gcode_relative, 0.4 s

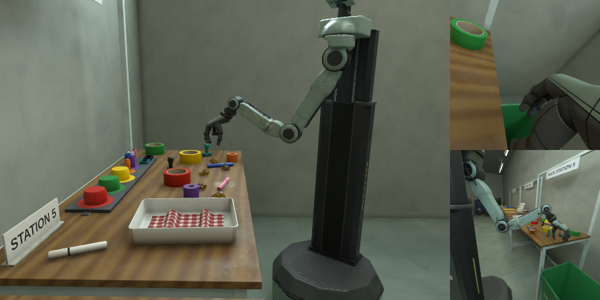R 232 -623 889, 7 -2 -100, 1 -100 2, 51, tips 19 21 149, 31 92 150, 9 92 150, -14 49 79. Base. Camera 1602 582 1246, -76 -62 -22, -63 77 1

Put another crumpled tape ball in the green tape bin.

G91 G1 X75.7 Y69.9 Z48.2 A-0.3 B-3.6 C-7.2 S51.5
